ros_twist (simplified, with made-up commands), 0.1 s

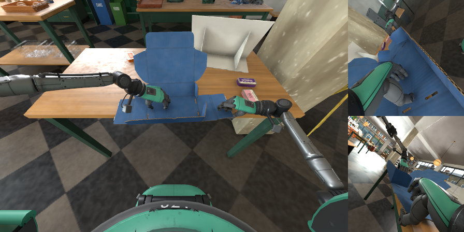R 475 -229 814, 16 62 -77, 19 75 64, 29, tips 16 17 107, 16 77 107, 6 43 74, -10 40 66, -22 39 59. L 515 77 818, 24 0 -97, -7 100 -2, 50, tips 15 -14 124, 21 -79 125, 4 -79 125, -12 -80 121, -28 -82 109. Base. Head 0 46. Camera 141 0 1263, 58 0 -81, 0 -100 0

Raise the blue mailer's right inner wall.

right_twist: {linear: {x: 0.029, y: 0.053, z: 0.116}, angular: {x: -0.42, y: 0.05, z: 0.38}}
right_gripper: {position: 0.029}
right_thumb: {thumb_x: 0.000, thumb_y: 0.000, thumb_z: 0.000}
right_index: {index_x: 0.000, index_y: 0.000, index_z: 0.000}
right_middle: {middle_x: 0.000, middle_y: 0.000, middle_z: 0.000}
right_ring: {ring_x: 0.000, ring_y: 0.000, ring_z: 0.000}
right_little: {little_x: 0.000, little_y: 0.000, little_z: 0.000}
left_twist: {linear: {x: 0.000, y: 0.000, z: 0.000}, angular: {x: 0.00, y: 0.00, z: 0.00}}
left_gripper: {position: 0.056}
left_thumb: {thumb_x: 0.000, thumb_y: 0.000, thumb_z: 0.000}
left_index: {index_x: 0.000, index_y: 0.000, index_z: 0.000}
left_middle: {middle_x: 0.000, middle_y: 0.000, middle_z: 0.000}
left_ring: {ring_x: 0.000, ring_y: 0.000, ring_z: 0.000}
left_little: {little_x: 0.000, little_y: 0.000, little_z: 0.000}
cmd_vel: {linear: {x: 0.000, y: 0.000}, angular: {z: 0.00}}
head: {pan: 0.00, tilt: 0.00}
